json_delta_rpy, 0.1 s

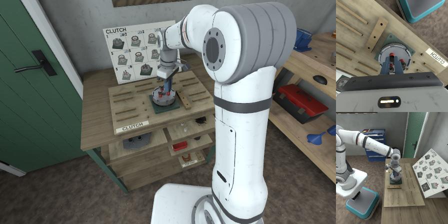R 543 208 116, 0 0 -100, -90 43 1, 12. Camera 1 158 569, 65 6 -76, 10 -100 0

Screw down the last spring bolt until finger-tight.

{"arm": {"position": {"x": 0.0, "y": 0.1, "z": 0.0}, "rotation": {"roll": -0.5, "pitch": 0.0, "yaw": -1.5}, "grip": 0.24}}
